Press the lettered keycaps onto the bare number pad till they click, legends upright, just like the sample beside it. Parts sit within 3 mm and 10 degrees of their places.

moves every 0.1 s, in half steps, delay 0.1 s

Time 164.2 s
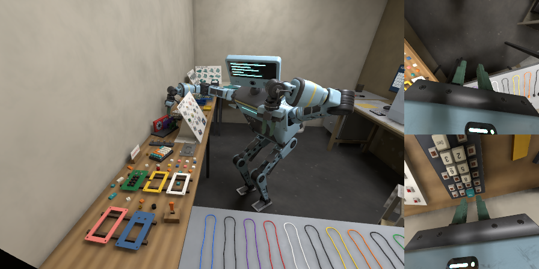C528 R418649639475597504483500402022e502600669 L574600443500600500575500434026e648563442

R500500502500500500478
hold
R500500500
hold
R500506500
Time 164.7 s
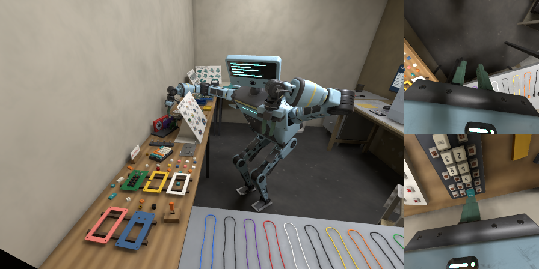C528 R418649639475597504483500402000e502600669 L574600443500600500575500434026e648563442

R500518500
R500522500
R500518500
R500510500
R500498502
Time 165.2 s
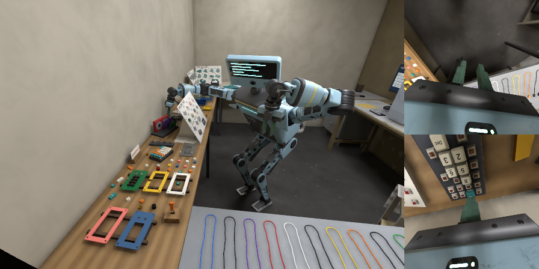C528 R418650639474597504483500402000e502600669 L574600443500600500575500434026e648563442

R500492500
R500492500
hold
hold
hold
R500472500500502500526
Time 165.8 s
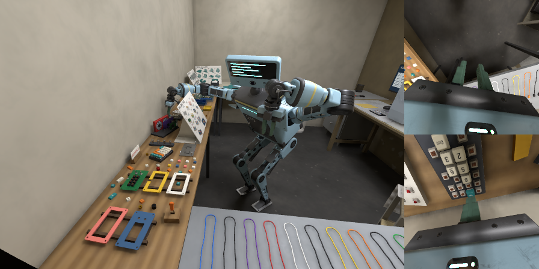C528 R418649639475597504483500402000e502600669 L574600443500600500575500434026e648563442

R500440498
R502408492500502500500e497464486
R505386486500506498500e493452476
R510376471500512496500
R514382457500516494500
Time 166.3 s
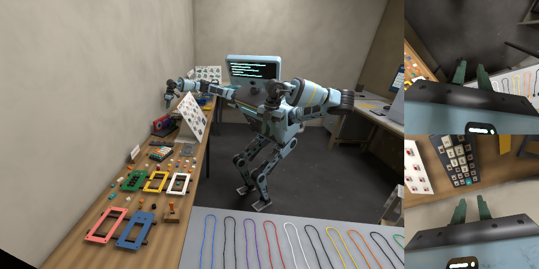C528 R418630638475597505480500402026e501593666 L574600443500600500575500434026e648563443

R522396439500522492500
R532410422497528490500
R539424410495532488500
R542438401495536488500
R546450393493536488500
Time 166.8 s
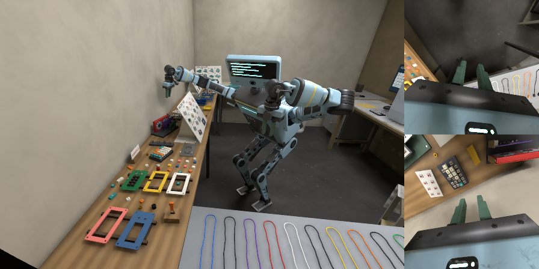C528 R426603620485599507458500409026e496580649 L574600443500600500575500434026e648563442

R548458391491534486500e496466428
R550464391491534486500e500466428
R550468389489532489500e504470434
R550474389489532489500e509476439
R552476387487532489500e507480440
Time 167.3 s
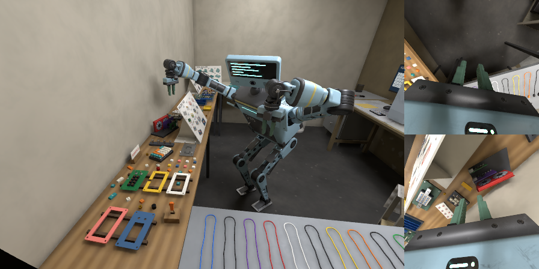C528 R439591590498600501431500427026e496571630 L574600443501600500575500434026e648563442

R551478385485532491500
R551482385485530491500
R552488387485528491500
R551492385486528493500
R553498385486526493500
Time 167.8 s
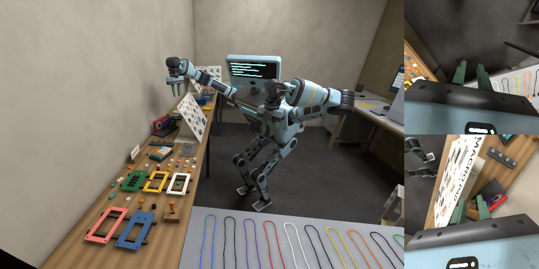C528 R454586558507599488413500451026e498567614 L574600443500600500575500434026e648563442

R553502385484524493500
R549512385482524495500
R547522385484522495500e508508463
R546536389484518495500e504512464
R544548391484516497500
